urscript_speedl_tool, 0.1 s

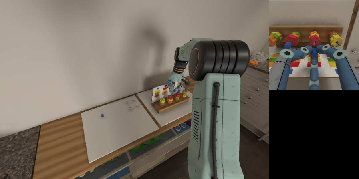R 260 490 589, 0 100 -1, -100 0 6, 10, tips 0 -13 146, 11 7 147, -12 7 147. Base. Head -27 39. Camera 662, 0 63 77, 100 0 0

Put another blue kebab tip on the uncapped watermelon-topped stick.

speedl(in_tool([0.000, -0.001, 0.032, 0.00, 0.00, 0.00]), a=5)
rq_move(255)
set_thumb([0.000, 0.000, 0.000])
set_index([0.000, 0.000, 0.000])
set_middle([0.000, 0.000, 0.000])
set_base([0.000, 0.000, 0.00])
set_head([0.00, 0.00])
